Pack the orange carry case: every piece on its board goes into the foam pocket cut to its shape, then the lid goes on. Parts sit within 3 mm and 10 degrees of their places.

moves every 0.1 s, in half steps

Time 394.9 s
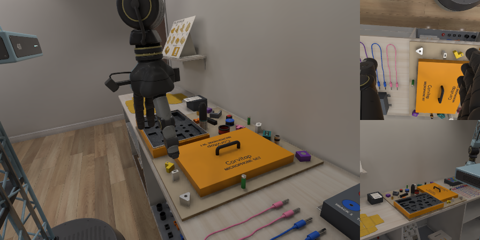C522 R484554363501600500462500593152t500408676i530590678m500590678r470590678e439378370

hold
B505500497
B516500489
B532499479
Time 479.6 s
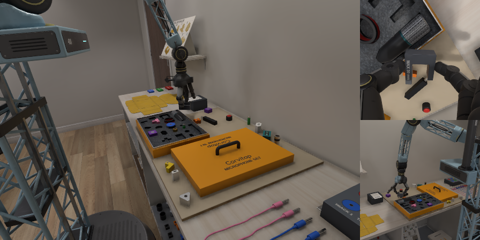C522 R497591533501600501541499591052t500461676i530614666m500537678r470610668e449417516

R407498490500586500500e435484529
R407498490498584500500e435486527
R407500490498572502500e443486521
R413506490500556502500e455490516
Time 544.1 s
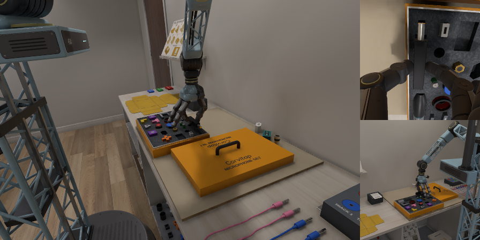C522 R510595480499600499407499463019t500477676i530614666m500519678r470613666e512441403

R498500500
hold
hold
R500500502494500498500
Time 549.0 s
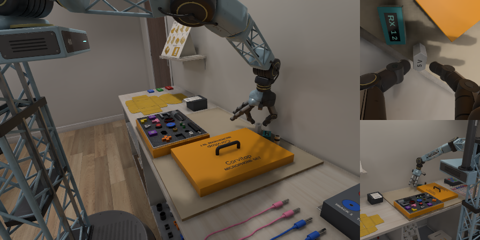C522 R590604477504598522411493546034t500470676i530623658m500528678r470624657e512477399

R498514500t500501500i500501499m500499500r500501500
R500504500t500504500m500496500
Rm500497501
Rt500504501m500496501
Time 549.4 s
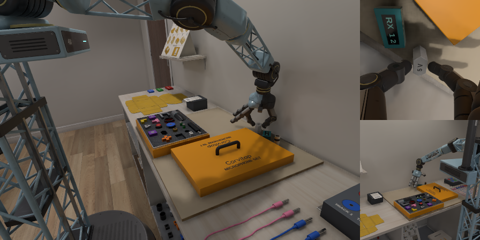C522 R590607477504598522411493546029t500473675i530622659m500525678r470624658e512479400

Rt500504500m500496500
Rt500504500m500495500
Rt500501500m500498500
Rt500502499i500502498m500496498r500499501
Ri500499500r500497503
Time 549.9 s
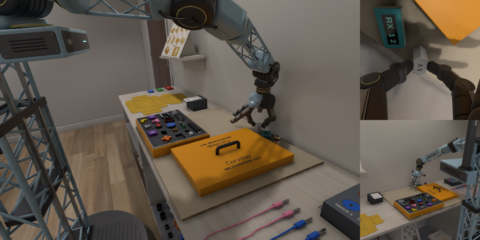C522 R590607477504598522411493546023t500475676i530621660m500522679r470624658e512478400

R500492500t500503499i500499501m500495498r500496504
R496472500r500496503
R488448499500498500500i500501499r500497503
R464432496500496500500e500436458
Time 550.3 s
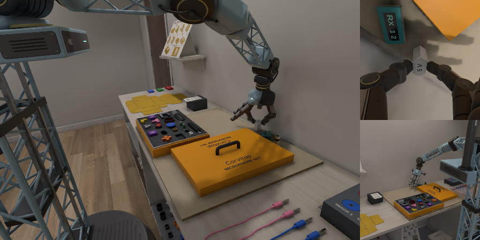C522 R589602477504598522411493545023t500476676i530619662m500521678r470617664e512473398

R436430495500492500500e495424444
R406444496500482502500i500498501m500496499e491426442
R386460497500474502500i500497502r500499500e488432447
R374478496500470502500i500496503e488446454
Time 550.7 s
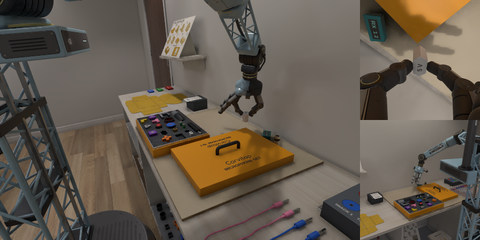C522 R570590476502598522406494534023t500476676i530616664m500522678r470618663e511457386

R372486496500470502500i500497502r500498502e486454459
R370494498500470502500r500496503e489466468
R372498496500468502500
R372500498500468504500r500501499
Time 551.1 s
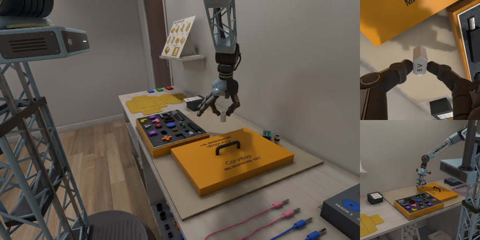C522 R543588475497598522401495512023t500476676i530613666m500522678r470611668e508447379

R372500498500468504500e494474490
R370502496500468502500e496480496
R372500496500470502500e496478498
R372500498500470502500e498480506
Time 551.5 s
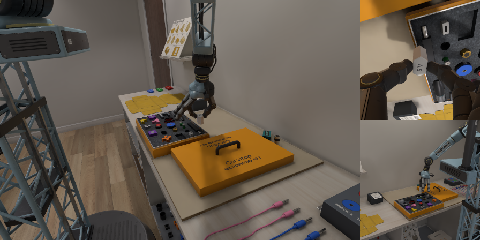C522 R515588475492598520401494489023t500476676i530613666m500522678r470615666e507440379

R372500498500468502500e501484512
R372498498500468502500e503490518
R374500496498472502500e507494520
R384502497498480502500e507510520
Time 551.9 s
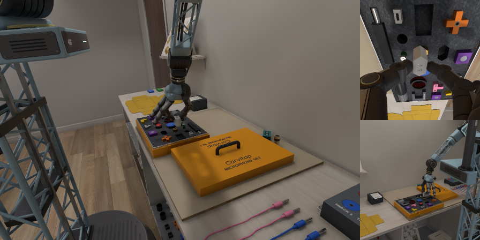C522 R487588474488598518406494467023t500476676i530613666m500522678r470615665e507437382

R404506498500488502500e506518510
R440516499500494502500e506528506
R472520499
R492514500
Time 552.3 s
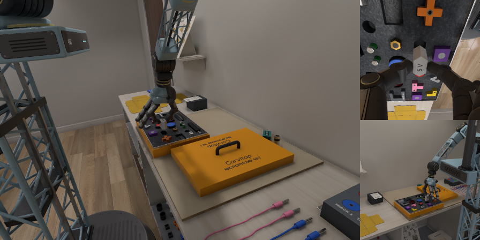C522 R473591474487598517408494462023t500476676i530613666m500522678r470615665e509443384

R498504500
hold
hold
R502510498502500500500
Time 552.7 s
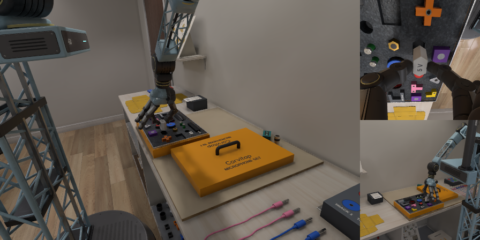C522 R473591474486598517408493462023t500476676i530613666m500522678r470615665e509443384

R500520494504502498500
R500528494
R500530498m500497499r500502498
R500530500t500501500m500499500r500501499
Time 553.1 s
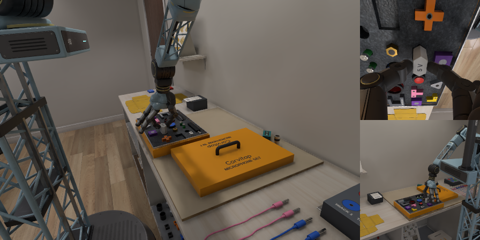C522 R473597473487597518407495462023t500476676i530613666m500522678r470614666e509449382

R502524500t500499500m500501500r500501500
R500514500
R500506500t500499500m500501500
R500502500t500498500m500501500r500501500
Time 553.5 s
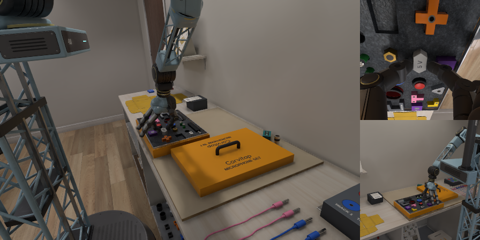C522 R473601473487597518407495463025t500475676i530613666m500523678r470614666e509452383

Ri500504497m500502500r500503498
Rt500498500i500507494m500502500r500506495
Ri500509493m500502500r500507494
R500496500t500499500i500507494r500505496e498504496
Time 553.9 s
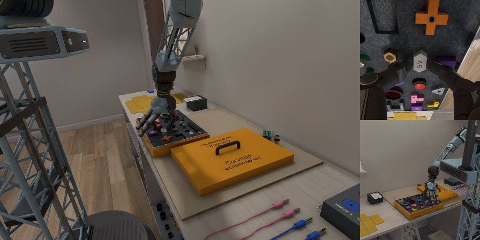C522 R473601473487597518407495463029t500473676i530619661m500525678r470618663e509452382

R504482500t500499500i500505496m500502500r500505496
R516466495500502500500t500499500r500505496
R550470488498510498500i500502499m500501500r500504496e493450488
R583482478498520498500e489458478
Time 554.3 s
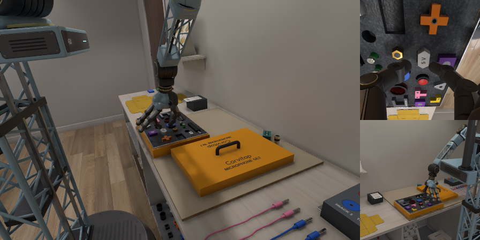C522 R478595472489598518406495466031t500472676i530625657m500527678r470623659e508446381

R611494471496536500500e486474467
R625498466494552498500e486488465
R627500466492560498500e489496468
R627500468492562498500e491504472
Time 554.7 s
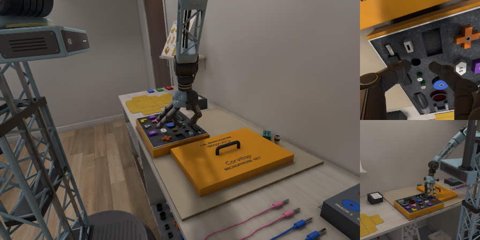C522 R503594465495598517400495500032t500472676i530625657m500527678r470624657e506442374

R627500468492562498500e493508478
R627500468492562498500e498506490
R629500468492562500500e502508502
R629500468492562500500e504514506
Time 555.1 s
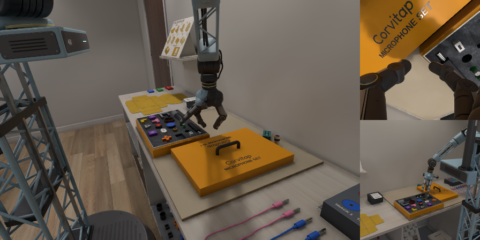C522 R531594458501599512411495546032t500472676i530625657m500527678r470624657e505444371

R629500468492562500500e506522510
R629502466492560502500
R629500468494560502500
R629500470494562502500e513532531
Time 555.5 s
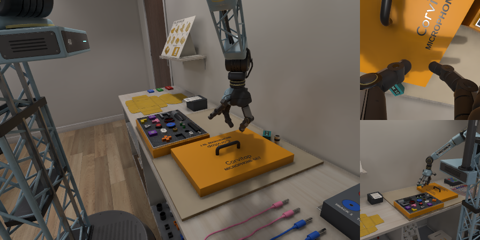C522 R556595451502600507437496577032t500472676i530625657m500527678r470624657e507450375

R627500468494560504500e514544533
R625500468496556504500e514548539
R617502471496544502500
R605504475496532500500e512556548
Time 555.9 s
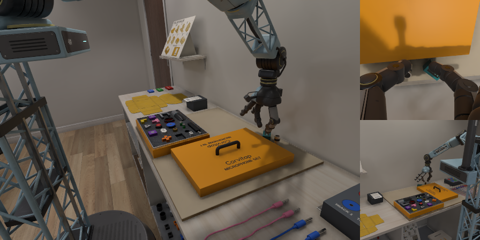C522 R583594444500600503476497597032t500472676i530625657m500527678r470624657e510461383

R575512483498518498500
R540524490
R514520497
hold
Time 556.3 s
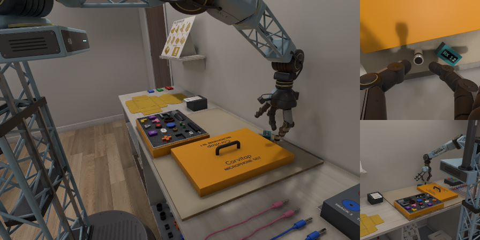C522 R597598440499600503488497599032t500472676i530625657m500527678r470624657e511470389

R500500500
hold
R500502500
R500514498
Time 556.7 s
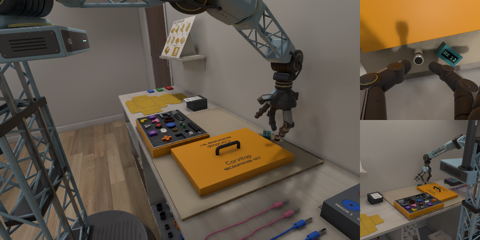C522 R597598440500600502487498599032t500472676i530625657m500527678r470624657e511469389

R500526496t500502500m500498500
R500532496t500502499m500497499
R500530498t500503499i500497502m500496499r500496504
R500520500t500503500i500500499m500498500r500501500
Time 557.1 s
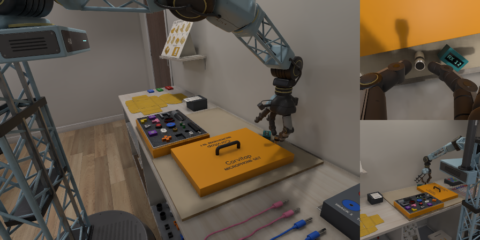C522 R597604440500600502487498599027t500473676i530624658m500524678r470624657e511474391

R500508500t500504500i500501499m500496500
hold
Rt500504500m500496500
Rt500504500m500496500r500501499
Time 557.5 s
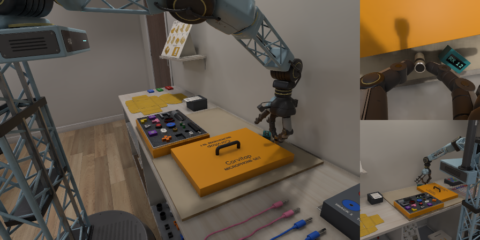C522 R597605440500600502487498599020t500477676i530625657m500521678r470624658e511475391

Rt500501500m500496500
Rt500501500i500498502m500497499r500499500
R500498500t500501499i500495504r500498502
R498480500t500503499i500495505m500496498r500498502
R494456502i500496504m500496499r500499501
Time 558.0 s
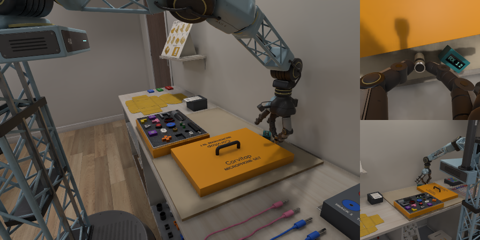C522 R597604440500600502487498599019t500477676i530621660m500520678r470620661e511473390

R474436507500498500500i500495504r500499501e499442468
R451432516500492502500i500497502
R423440525500480502500
R401452534500468502500e488424462
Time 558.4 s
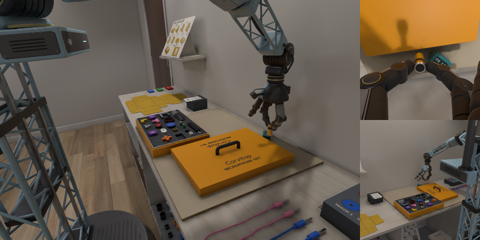C522 R590592442501600502483498598018t500478676i530613666m500520678r470619662e510458383

R386470539500462502500e489436470
R382482539500458502500e489446478
R378492542500458502500e491456488
R378496544500458502500e494462496
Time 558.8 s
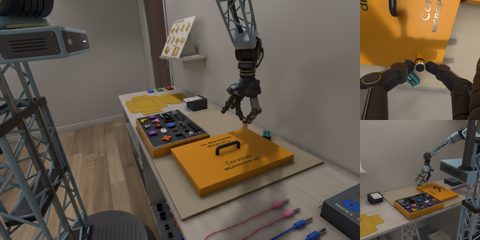C522 R565586451500600502455499589018t500478676i530612668m500520678r470619662e507445378

R378500544500458502500e496468502
R380500541500458502500e498474508
R380500541500458502500e501476516
R380498541500458502500e503478524
